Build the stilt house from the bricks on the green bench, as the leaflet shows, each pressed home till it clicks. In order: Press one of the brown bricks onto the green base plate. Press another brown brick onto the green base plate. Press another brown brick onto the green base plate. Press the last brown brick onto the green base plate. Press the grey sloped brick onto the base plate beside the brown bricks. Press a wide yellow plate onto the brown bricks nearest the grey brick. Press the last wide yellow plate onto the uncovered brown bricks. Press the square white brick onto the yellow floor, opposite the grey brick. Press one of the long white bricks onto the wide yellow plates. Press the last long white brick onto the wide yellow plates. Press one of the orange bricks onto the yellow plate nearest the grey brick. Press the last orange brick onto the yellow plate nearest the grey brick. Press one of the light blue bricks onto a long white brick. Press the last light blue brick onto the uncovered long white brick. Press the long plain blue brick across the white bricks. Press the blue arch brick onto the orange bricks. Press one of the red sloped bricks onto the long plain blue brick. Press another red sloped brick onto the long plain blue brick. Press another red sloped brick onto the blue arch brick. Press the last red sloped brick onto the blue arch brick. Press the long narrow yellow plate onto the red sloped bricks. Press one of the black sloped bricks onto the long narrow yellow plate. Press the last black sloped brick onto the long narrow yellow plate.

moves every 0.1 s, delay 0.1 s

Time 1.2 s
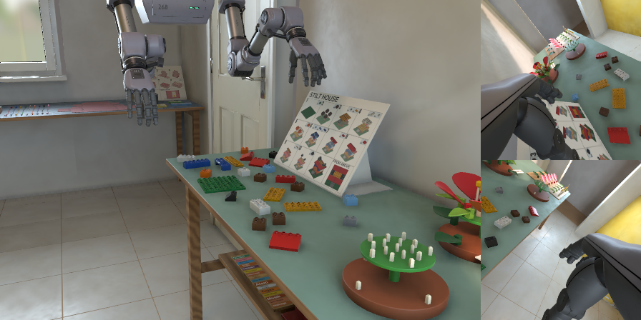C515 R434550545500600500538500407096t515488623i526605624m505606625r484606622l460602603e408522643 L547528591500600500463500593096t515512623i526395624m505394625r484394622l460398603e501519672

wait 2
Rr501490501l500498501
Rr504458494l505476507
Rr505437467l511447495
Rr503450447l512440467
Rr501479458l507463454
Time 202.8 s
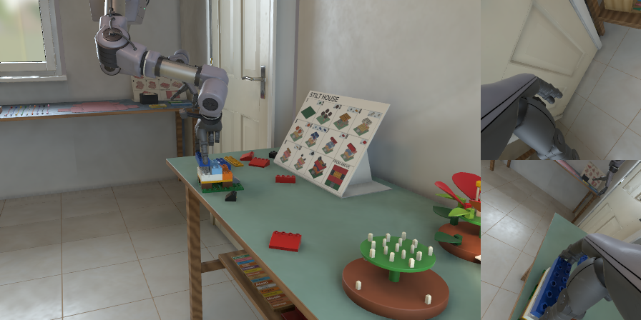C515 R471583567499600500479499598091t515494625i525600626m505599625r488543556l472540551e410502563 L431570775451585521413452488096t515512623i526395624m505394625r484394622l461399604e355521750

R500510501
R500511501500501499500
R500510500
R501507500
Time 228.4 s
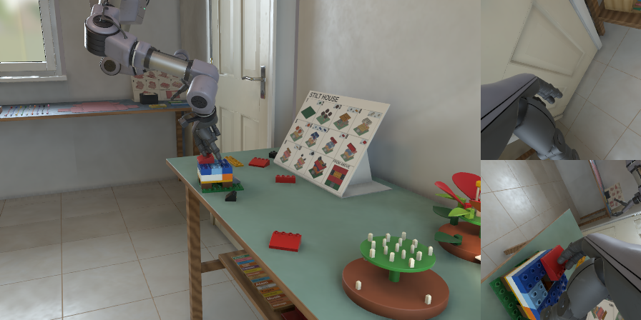C515 R478581565539592511455508589074t515502624i525592625m505591625r489540566l473538559e405495557 L431570775451585520413452488096t515512623i526395624m505394625r484394622l461399604e355521750

R497518504
R498518504i500499501
R497520505
hold
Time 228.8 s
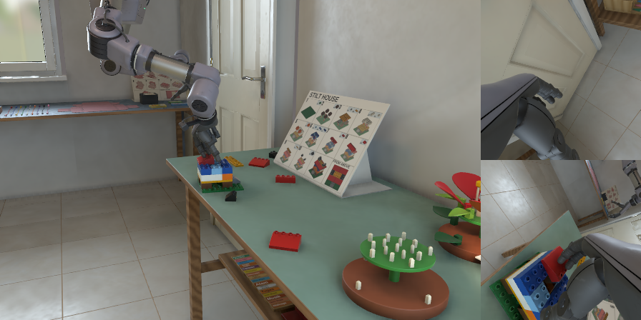C515 R478582565537592514454505589074t515502624i525591624m505591625r489540566l473538559e406497559 L431570774451585520413453488096t515512623i526395624m505394625r484394622l461399604e355521750

R497520505i500499502
R499515504
R500509503
R501502502
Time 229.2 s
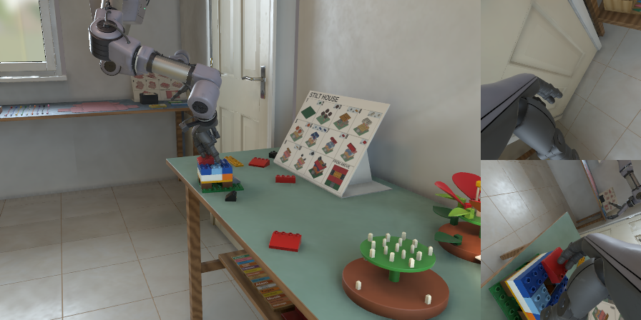C515 R477582565536592515454504589073t515502624i524591626m505591625r489540566l473538559e407497558 L431570774451585520413452488096t515512623i526395624m505394625r484394622l461399604e355521750

R502493500
R503490500
R502492499i500500499
Ri500501499
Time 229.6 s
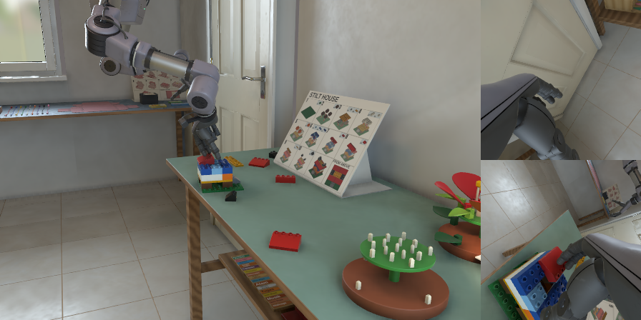C515 R478579565538592511455508589073t515502624i524590626m505591625r489540566l473538559e405493555 L431570775451585520413452488096t515512623i526395624m505394625r484394622l461399604e355521750

R499500500
hold
R501498500500501500500
R501493501500502500500
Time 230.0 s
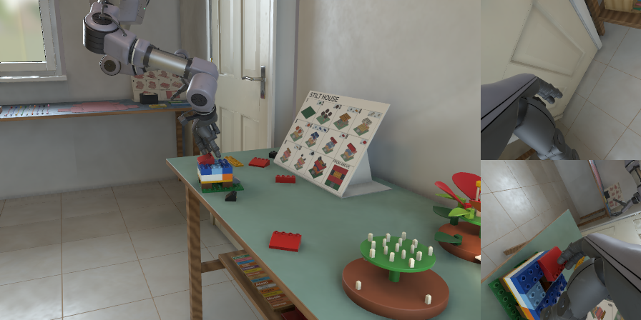C515 R478579565539592510456509589073t515502624i525591625m505591625r489540566l473538559e404492555 L431570775451585521413452488096t515512623i526395624m505394625r484394622l461399604e355521750

R503492505500504501500t500499500i500501500m500502500
R504495509500507501500
R507499515500511501500i500501500
R508501517500514502500
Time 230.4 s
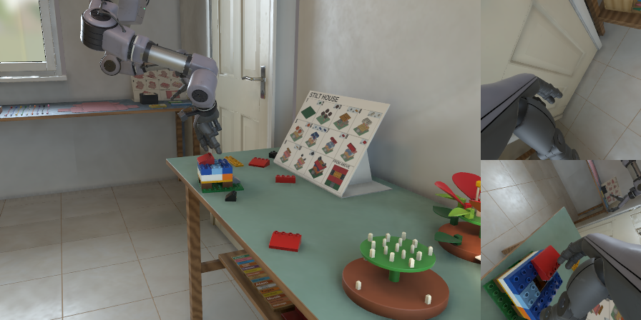C515 R479576567538592507463509592075t515502624i525592625m505592625r489540566l473538559e403490553 L431570775451585521413452488096t515512623i526395624m505394625r484394622l461399604e355521750

R509502519500516503500
R510503519499518503500
R510504519500519503500
R509503517501518503500
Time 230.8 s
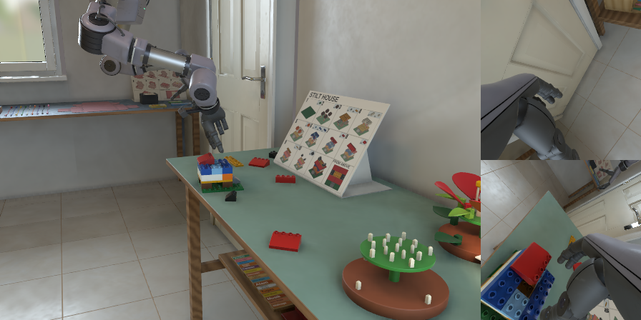C515 R484577575535594497486508599076t515502624i525592625m505593625r489540566l473538559e400495557 L431570775451585521413452488096t515512623i526395624m505394625r484394622l461399604e355521750

R509503516501518502500
R508503515500519502500
R507503515501519503500
R508503514501518503500
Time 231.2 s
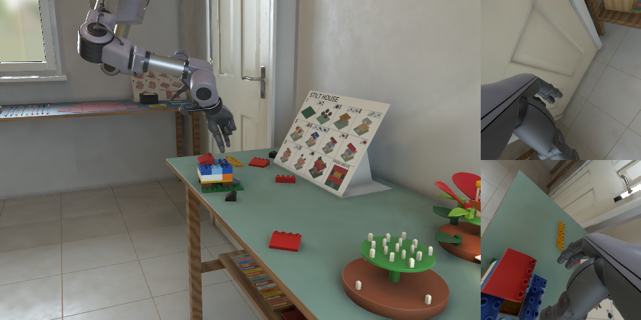C515 R487579581529595489514507599076t515502624i525592625m505593625r489540566l473538559e398501562 L431570775451585521413452488096t515512623i526395624m505394625r484394622l461399604e355521750

R508503513501518502500
R508503514501519502500
R507504513502519502500
R508503513502519502500
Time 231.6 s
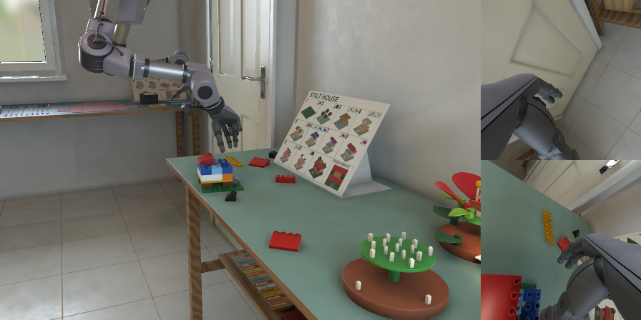C515 R490580587522596484540506592076t515502624i525592625m505593625r489540566l473538559e395509570 L431570775451585521413452488096t515512623i526395624m505394625r484394622l461399604e355521750

R507503512501518502500
R507503513502518502500
R507503513502518502500
R507503512502519502500
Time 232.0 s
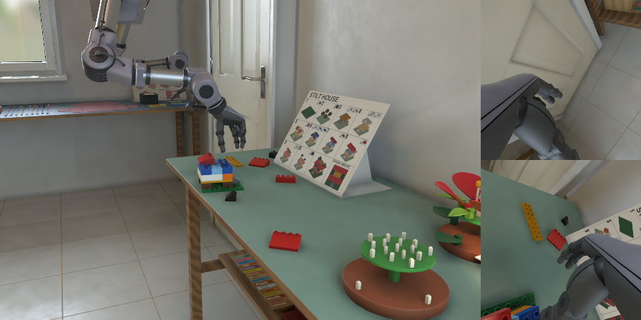C515 R493581592514598483563505578076t515502624i525592625m505593625r489540566l473538559e395516580 L431570775451585521413452488096t515512623i526395624m505394625r484394622l461399604e355521750

R507504512502519501500
R507504512502519501500
R507503512502518501500
R507503512503518501500
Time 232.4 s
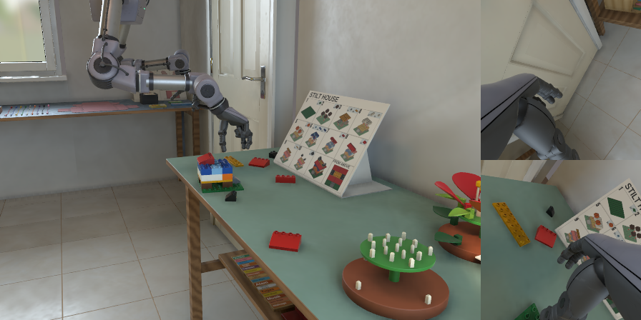C515 R496583597507598483582504557076t515502624i525592625m505593625r489540566l473538559e395522591 L431570775451585521413452488096t515512623i526395624m505394625r484394622l461399604e355521750

R507503512503519501500
R507503512503519500500
R507503513502518500500
R507503513502518500500
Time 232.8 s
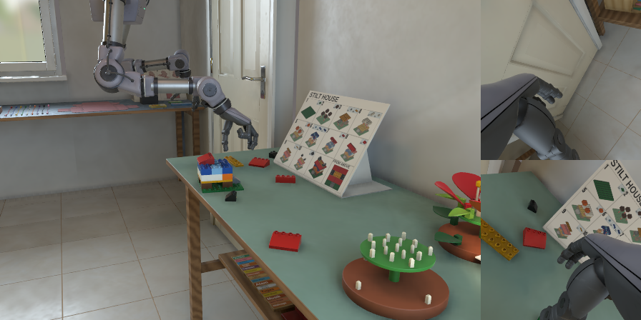C515 R499584602502599487594503533076t515502624i525592625m505593625r489540566l473538559e396526603 L431570775451585521413452488096t515512623i526395624m505394625r484394622l461399604e355521750

R507503513503519500500
R507504512503518500500
R507504513503518500500
R508503514502518499500
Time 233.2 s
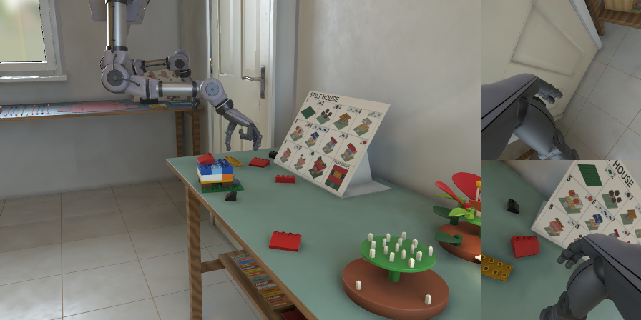C515 R502586607499600491600502507076t515502624i525592625m505593625r489540566l473538559e399529614 L431570775451585521413452488096t515512623i526395624m505394625r484394622l461399604e355521750

R508504514502519499500
R508504514502519499500
R508505515503519499500
R509504516503518499500
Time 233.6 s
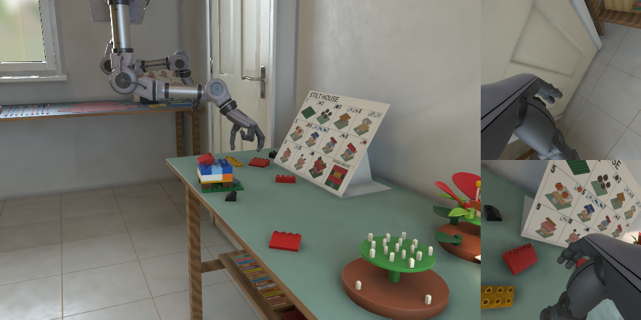C515 R506587613498600495598501479076t515502624i525592625m505593625r489540566l473538559e403530626 L431570775451585521413452488096t515512623i526395624m505394625r484394622l461399604e355521750

R509505517502517499500
R510504518502516498500
R508504516502513498500
R506503513501510499500
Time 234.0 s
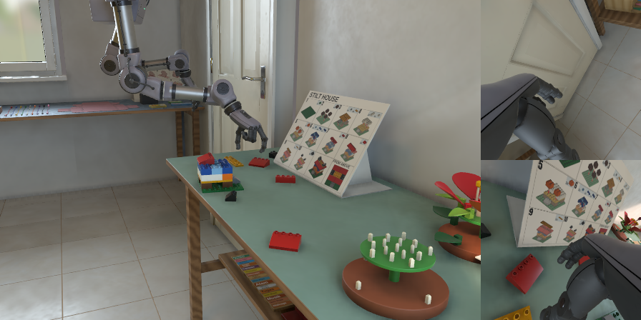C515 R510589621500600499590500456076t515502624i525592625m505593625r489540566l473538559e408529635 L431570775451585521413452488096t515512623i526395624m505394625r484394622l461399604e355521750

R504502508500507500500
R502501503500503500500
hold
hold
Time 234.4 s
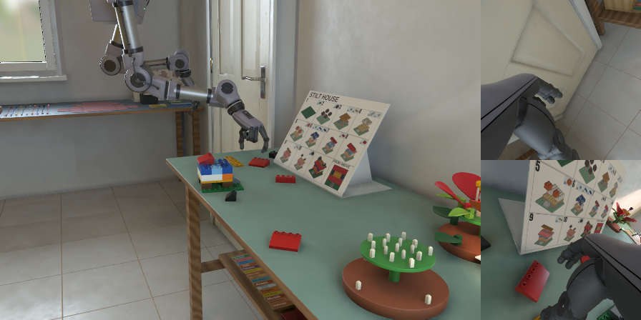C515 R511590624500600500586500448076t515502624i525592625m505593625r489540566l473538559e410529637 L431570775451585521413452488096t515512623i526395624m505394625r484394622l461399604e355521750

R500500500
R503502502
R507506506501500501500
R513510510501500502500
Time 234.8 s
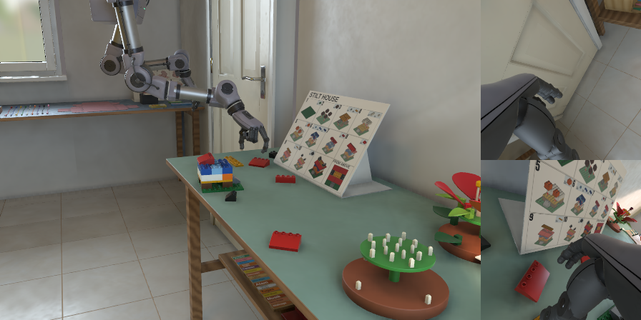C515 R512591624500600500586500449076t515502624i525592625m505593625r489540566l473538559e412528637 L431570775451585521413452488096t515512623i526395624m505394625r484394622l461399604e355521750

R517514513501499503500
R516516512502499503500
R510517508
R505517503
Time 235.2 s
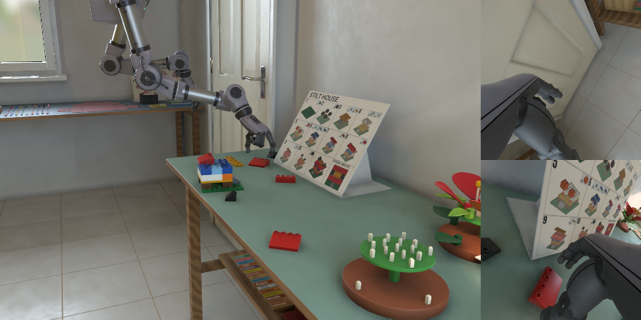C515 R518597629496600502586505449076t515502624i525592625m505593625r489540566l473538559e421527639 L431570775451585521413453488096t515512623i526395624m505394625r484394622l461399604e355521750

R501517501
R500513500
hold
hold
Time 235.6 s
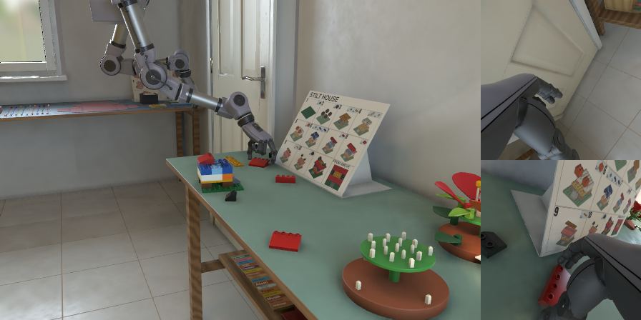C515 R519603629496600503586505449076t515502624i525592625m505593625r489540566l473538559e423526638 L431570775451585521413452488096t515512623i526395624m505394625r484394622l461399604e355521750

hold
R500500500
Rt500504500i500497500m500496500
R501500500t500505500i500495500m500495500
Rt500505500m500495500
Rt500505500i500495500m500495500
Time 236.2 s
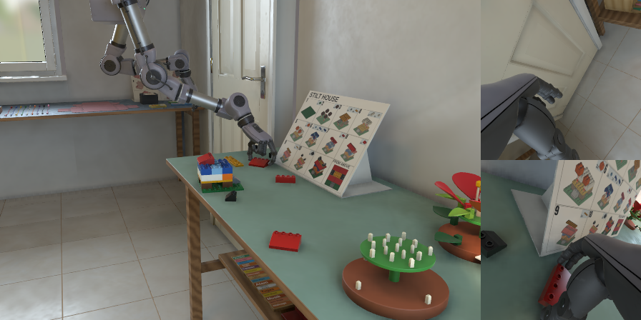C515 R519603629496600503586505449068t515505624i524588625m505589625r489540566l473538559e423526638 L431570775451585521413452488096t515512623i526395624m505394625r484394622l461399604e355521750

Rt500505500i500495500m500495500
Rt499505500i500495500m500495500
Rt499500500i500501500m500499500
Rt501515499i500494500m500494499r500500499l500500499
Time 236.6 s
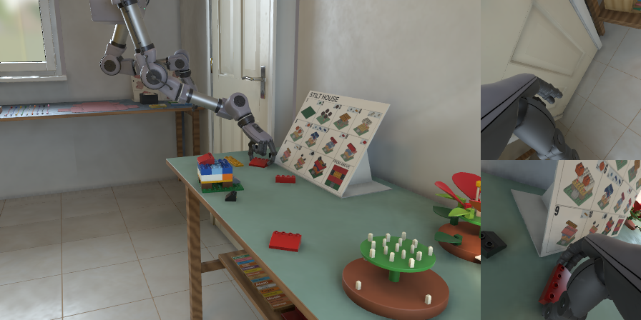C515 R519603629496600503586505449061t515508624i524584625m505584625r489540566l473538559e423526638 L431570775451585521413452488096t515512623i526395624m505394625r484394622l461399604e355521750

Rt502530495i499486499m500487497r500500497l500500498
Rt504541490i498479497m500480495l500500497
Rr500500497
R500495500t504540490i498477497m500478495r500500497l500500498
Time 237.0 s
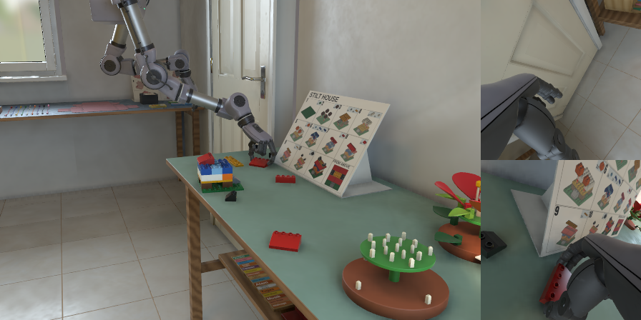C515 R519603629496600503586505449058t515511624i524584625m505584625r489540563l473538557e423526638 L431570775451585521413452488096t515512623i526395624m505394625r484394622l461399604e355521750

R500489500l500500498
R499484498r500500497l500500498
R497483494500501501500
R493483486501504501500t504541489r500501497l500501498
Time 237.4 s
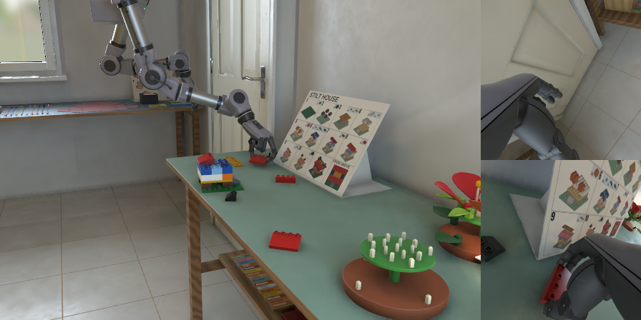C515 R519598629496600503586505449057t515511624i524583626m505583625r489540559l473538554e421527638 L431570775451585521413452488096t515512623i526395624m505394625r484394622l461399604e355521750

R488483476501506501500
R482485466501509502500
R478484458502512503500r500501499l500501498
R477484455502514504500
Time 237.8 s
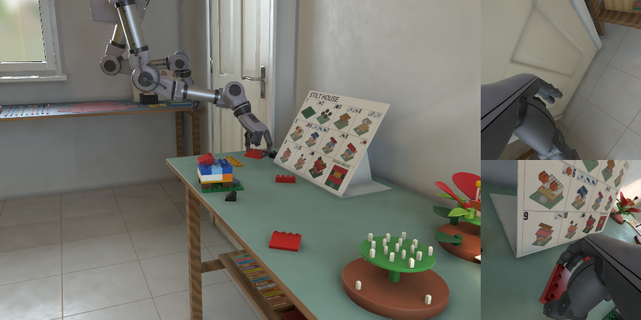C515 R513591618494600505580508440057t515511624i524583626m505583625r488541557l473539553e414529631 L431570775451585520413452488096t515512623i526395624m505394625r484394622l461399604e355521750

R476484453502516504500
R477486454503517503500r500502499l500501499
R476486454503518503500
R476485453503518504500
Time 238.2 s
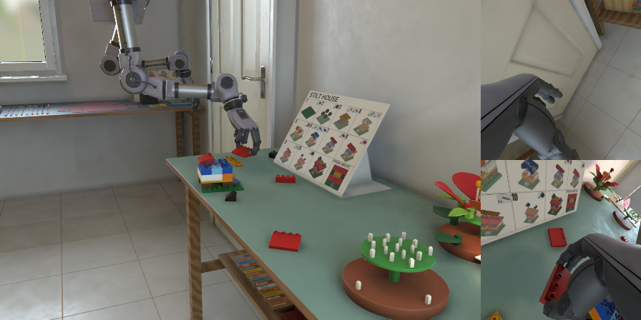C515 R502585599492599511563514424057t515511624i524583626m505583625r488543556l472540551e407529615 L431570775451585520413452488096t515512623i526395624m505394625r484394622l461399604e355521750

R476485454504517503500
R477485454504517503500
R475486453504517503500
R476487454504516502500
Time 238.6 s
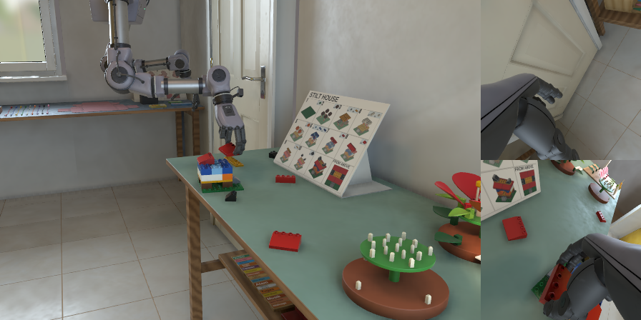C515 R491578580492598519541521411057t515511624i524583626m505583625r488543555l472540550e401523593 L431570775451585520413452488096t515512623i526395624m505394625r484394622l461399604e355521750

R477489456503513501500
R479493460502511501500
R483500468502508501500
R489507479501505501500
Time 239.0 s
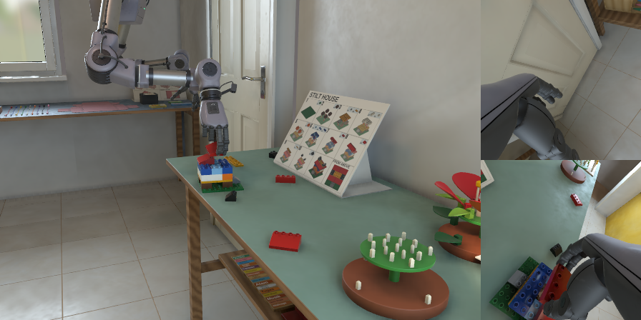C515 R481574562495597525523525406057t515511624i524583626m505583625r488543555l472540550e395511572 L431570775451585520413452488096t515512623i526395624m505394625r484394622l461399604e355521750

R494512490
R497512496500501500500
Rt505541489
hold
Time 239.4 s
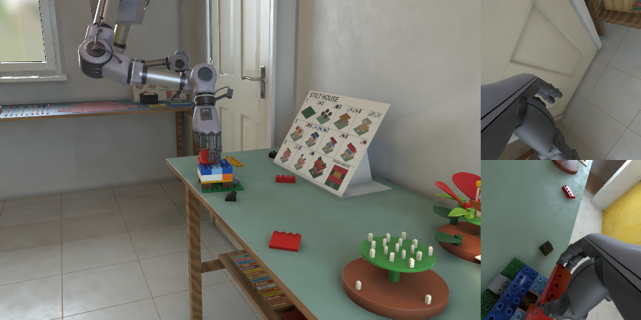C515 R478579558495596526520526406057t515511624i524583626m505583625r488543555l472540550e394510572 L431570775451585521413452488096t515512623i526395624m505394625r484394622l461399604e355521750

R501500500
hold
R500503501
R500507502500499499500
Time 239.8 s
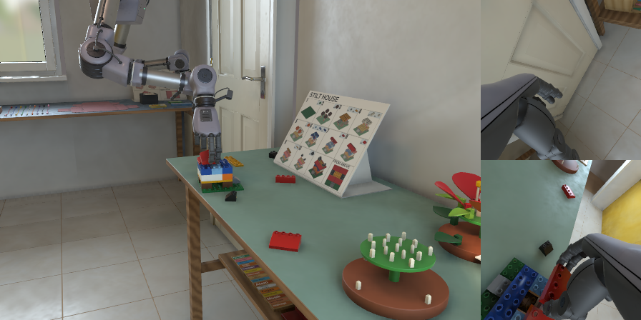C515 R479579558495597526520526406057t516511624i524583626m505583625r488543555l472540550e394511572 L431570775451585521413452488096t515512623i526395624m505394625r484394622l461399604e355521750

R500509502
R500508501500500499500
R500507501
R499505502
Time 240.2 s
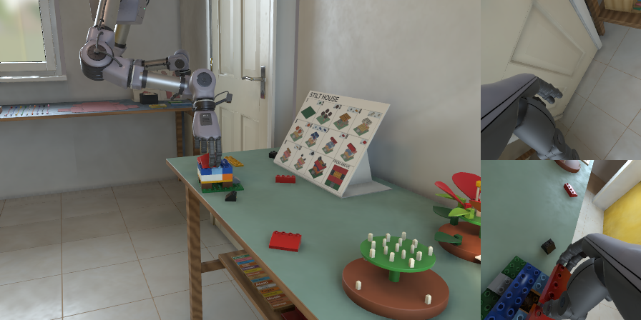C515 R479582559496597526521526406057t516511624i524583626m505583625r488543555l472540550e394513575 L431570775451585521413452488096t515512623i526395624m505394625r484394622l461399604e355521750

R499503502
R499502501
R499502500
R499503500
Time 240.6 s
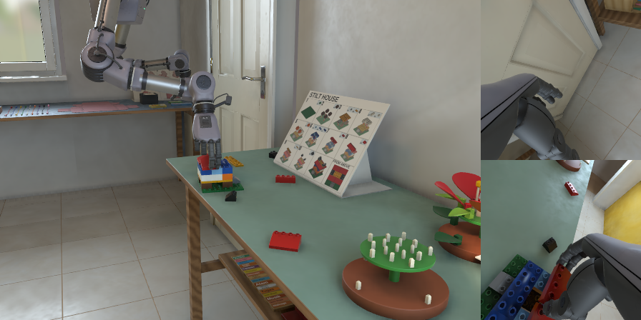C515 R479584559497597526521526406057t516511624i524583626m505583625r488543555l472540550e394513576 L431570775451585521413452488096t515512623i526395624m505394625r484394622l461399604e355521750

R499503500
hold
hold
R499501501t502522497i499489499m500490498
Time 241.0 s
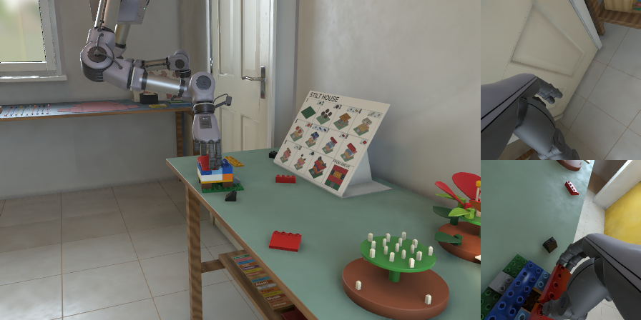C515 R479584559497596526521526406057t516510625i524583626m505583625r488543555l472540550e394513576 L431570775451585521413452488096t515512623i526395624m505394625r484394622l461399604e355521750

R499500501t500501500i500500501m500499500
Rt500499500i500501500m500501500
R500500500
Rt500500499i500500499m500501500
Rt500499500i500501500
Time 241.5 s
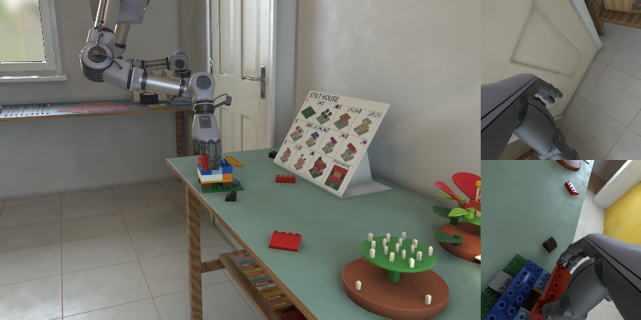C515 R478584559497597526521526406062t515508624i524585626m505585625r488543555l472540550e394513576 L431570775451585521413452488096t515512623i526395624m505394625r484394622l461399604e355521750

Rt500496500i500505500m500505500
Rt500492500i501509500m500507500r500498504l500499504
Rt500495500i501507500m500507500r500497506l501498506
Rt500498500i500503500m500503500r500498507l501498506
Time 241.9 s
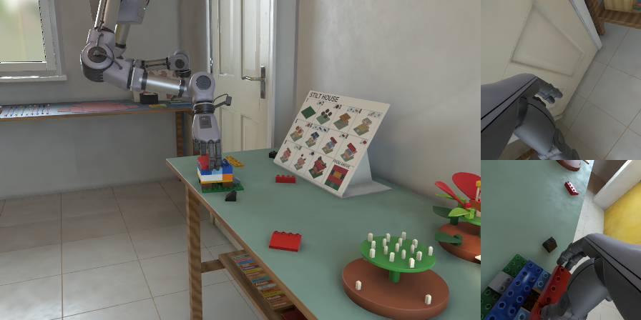C515 R478584559497597526521526406074t515502624i525592626m505590625r488542558l472539553e394513576 L431570775451585521413452488096t515512623i526395624m505394625r484394622l461399604e355521750

Rt500501500i500499500m500499500r500499506l500499504
Ri500498500l500500503
R500494499i500498500m500499500r500500503l500500502
R501487497
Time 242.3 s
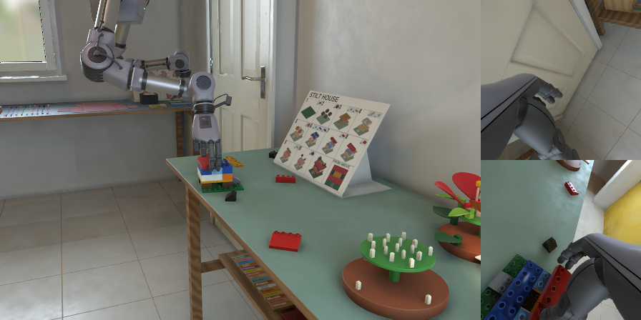C515 R478584559497597526521526406074t515502624i525592626m505591625r489540565l473538558e393513575 L431570775451585521413452488096t515512623i526395624m505394625r484394622l461399604e355521750

R500485497500501498500r500500501
R500488500499503497500
R498492504499504496500
R498495507499505494500
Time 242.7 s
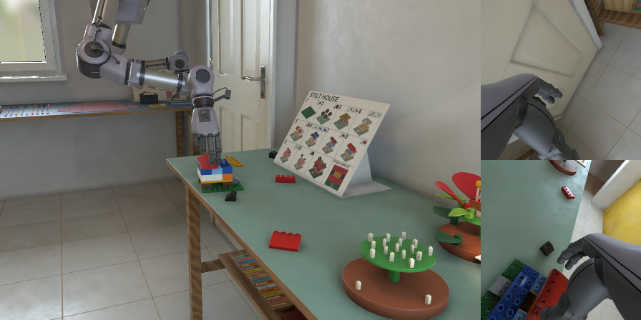C515 R478578559500597525519524405074t515502624i525591626m505591625r489540566l473538559e391510572 L431570775451585521413452488096t515512623i526395624m505394625r484394622l461399604e355521750

R497496509498506492500
R496498511498508491500
R496499514497510489500
R496499515496511488500
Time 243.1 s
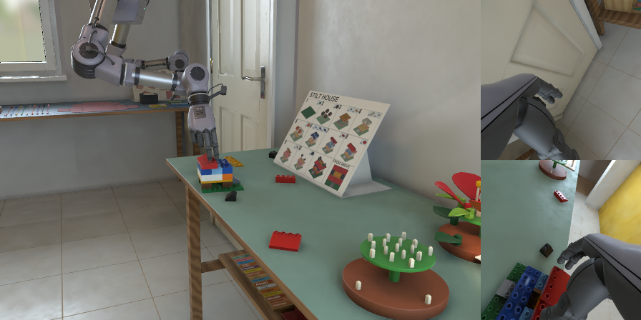C515 R478577563514597521512519403074t515502624i525591626m505591625r489540566l473538559e385512577 L431570775451585521413452488096t515512623i526395624m505394625r484394622l461399604e355521750

R496500515496510488500
R496500515496510488500
R497501513497508491500
R498503511497506493500
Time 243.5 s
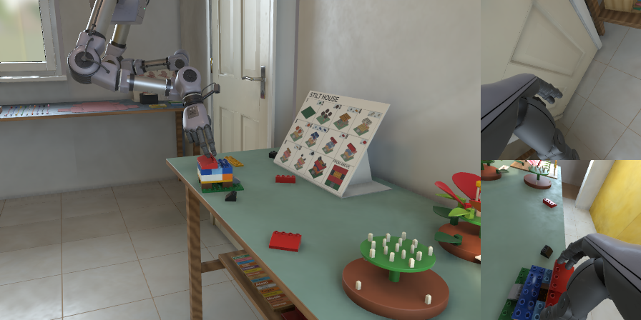C515 R477576569533594511499512401074t515502624i525591626m505591625r489540566l473538559e379518588 L431570775451585521413452488096t515512623i526395624m505394625r484394622l461399604e355521750

R499505507498504495500
R499508504499503497500
R499510502
R500510501
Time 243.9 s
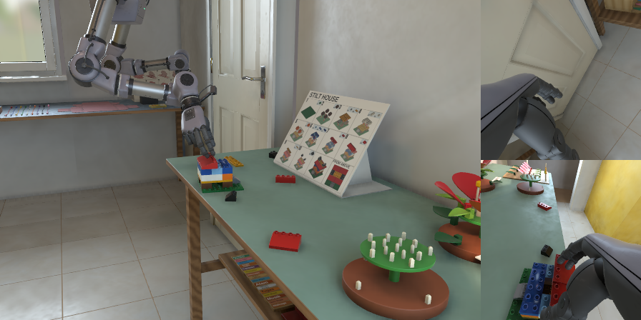C515 R477579571539592507495510401074t515502624i525591626m505591625r489540566l473538559e378520594 L431570775451585521413452488096t515512623i526395624m505394625r484394622l461399604e355521750

R499510501
R499513502
R498517504501500500500
R496519506m500502502
